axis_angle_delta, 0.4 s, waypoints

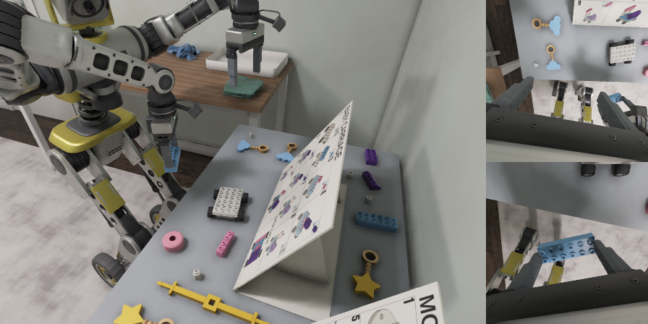R 358 -60 113, 0 0 -100, 58 -81 0, 89. L 468 149 286, 0 0 -100, 0 -100 0, 110. Base. Camera 865 -508 574, -42 68 -61, 85 53 0

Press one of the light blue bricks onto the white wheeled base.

right position: 0.2 0.0 -0.1; rotation: 0.19 0.95 0.25 0.4; gripper: 7.8
left position: 0.3 -0.1 -0.2; rotation: 0.05 1.00 0.01 0.2
base: 8.5 -0.4 -5.0
